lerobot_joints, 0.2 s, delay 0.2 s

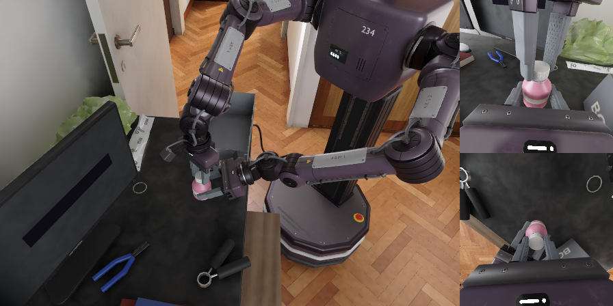R joints 99 -1 -119 43 -76 27 130, 629 -66 128, 1 0 -100, 9 -100 0, 31. L joints 77 21 -122 86 20 -33 -89, 630 -67 73, 79 -51 -34, -55 -84 0, 50. Torso joints 678. Camera 927 414 813, -44 -53 -73, -77 64 1
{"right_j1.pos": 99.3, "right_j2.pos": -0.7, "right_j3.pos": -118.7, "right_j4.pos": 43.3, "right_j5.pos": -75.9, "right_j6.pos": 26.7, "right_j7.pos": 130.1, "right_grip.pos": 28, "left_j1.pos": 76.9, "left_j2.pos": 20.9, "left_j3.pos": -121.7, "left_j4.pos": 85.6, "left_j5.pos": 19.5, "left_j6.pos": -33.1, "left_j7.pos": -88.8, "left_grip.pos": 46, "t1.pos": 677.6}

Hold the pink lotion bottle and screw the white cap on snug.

{"right_j1.pos": 99.0, "right_j2.pos": -0.8, "right_j3.pos": -118.5, "right_j4.pos": 43.1, "right_j5.pos": -76.1, "right_j6.pos": 26.7, "right_j7.pos": 130.9, "right_grip.pos": 19, "left_j1.pos": 76.8, "left_j2.pos": 20.9, "left_j3.pos": -121.5, "left_j4.pos": 85.7, "left_j5.pos": 19.6, "left_j6.pos": -33.8, "left_j7.pos": -88.8, "left_grip.pos": 70, "t1.pos": 677.6}
